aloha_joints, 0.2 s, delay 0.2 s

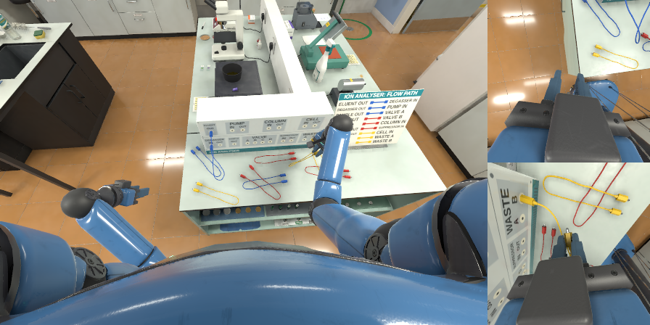R joints 22 19 91 3 -104 42, 542 -387 949, 13 0 -99, -88 -46 -11, 15. L joints 43 -9 135 27 -109 -47, 377 359 1027, 47 -14 -87, -29 -96 0, 30. Torso joints 761. Base. Camera 97 -5 1670, 50 -4 -87, -8 -100 0
[0.743, -0.149, 2.362, 0.468, -1.894, -0.818, 0.31, 0.375, 0.339, 1.587, 0.046, -1.808, 0.734, 0.15, 0.761, 0.000, 0.000, 0.000]

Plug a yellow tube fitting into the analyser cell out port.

[0.743, -0.149, 2.362, 0.468, -1.894, -0.818, 0.31, 0.379, 0.363, 1.629, 0.091, -1.738, 0.150, 0.00, 0.761, 0.000, 0.000, 0.000]
